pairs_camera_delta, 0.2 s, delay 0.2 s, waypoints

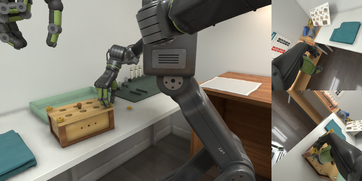R -112 52 841, 4 95 30, -52 28 -81, 17, tips 14 31 124, 24 63 125, 6 63 125, -10 41 57, -21 41 52. L -163 -83 321, 2 95 31, 99 -6 10, 34, tips 15 -22 124, 23 -71 125, 7 -71 125, -10 -41 66, -21 -39 60. Base. Camera 1192, -3 -95 -31

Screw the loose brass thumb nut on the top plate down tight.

R: position x=+0 y=-1 z=-2 rotation rx=+0.3 ry=+5.7 rz=+1.9 grip=-15 thumb thumb_x=+4 thumb_y=+15 thumb_z=-5 index index_x=-2 index_y=-8 index_z=-2 middle middle_x=+0 middle_y=-6 middle_z=-2 ring ring_x=+0 ring_y=+0 ring_z=+0 little little_x=+0 little_y=+0 little_z=+0 | L: position x=+0 y=+0 z=+0 rotation rx=-0.1 ry=+0.0 rz=+0.1 grip=+1 thumb thumb_x=+0 thumb_y=+0 thumb_z=+0 index index_x=+1 index_y=+0 index_z=+0 ring ring_x=+0 ring_y=+0 ring_z=+0 little little_x=+0 little_y=+0 little_z=+0 | base forward=+0 left=+0 turn_left=+0.0
